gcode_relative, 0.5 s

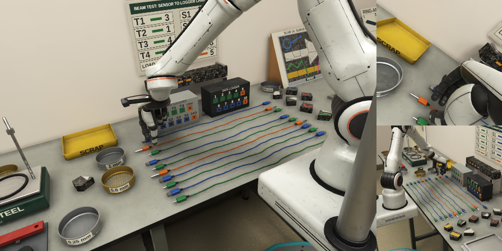R 563 361 55, -1 3 -100, 100 -2 -1, 18, tips 21 47 177, 34 86 178, 9 86 178, -14 57 94, -30 56 84. Base. Camera -234 552 539, 80 -34 -49, -44 -90 -9

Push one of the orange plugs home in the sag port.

G91 G1 X9.9 Y23.7 Z-26.7 A0.0 B0.0 C0.0 S18.1
